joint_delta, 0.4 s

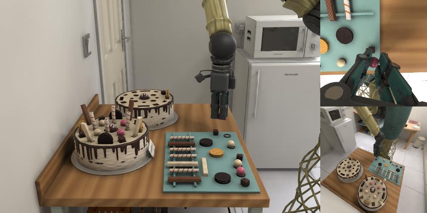R joints 133 30 29 134 98 41 -62, 518 -153 90, 0 0 -100, -60 -80 0, 18. Torso joints 703. Base. Camera 1002 799 512, -26 -90 -35, -96 28 -2

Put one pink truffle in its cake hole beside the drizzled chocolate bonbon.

R543586473425597569388499 B500500500
